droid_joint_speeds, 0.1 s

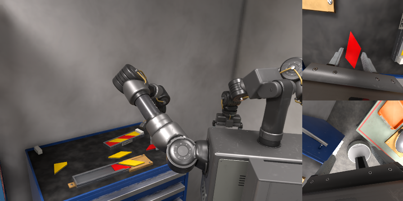R joints 134 -10 -128 92 -41 42 -164, 488 31 1055, 0 0 -100, 0 -100 0, 110. L joints -48 140 32 109 -54 20 90, 497 382 975, 0 0 -100, 86 51 0, 54. Torso joints 705. Base. Camera -678 300 1657, 93 9 -35, 11 -99 3

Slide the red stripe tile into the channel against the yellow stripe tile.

[0.00, 0.00, 0.00, 0.00, 0.00, 0.00, 0.00, 0.00, -0.02, 0.02, 0.01, -0.02, 0.01, 0.01, 0.01, 0.68, 0.000, 0.000, 0.000, 0.00]
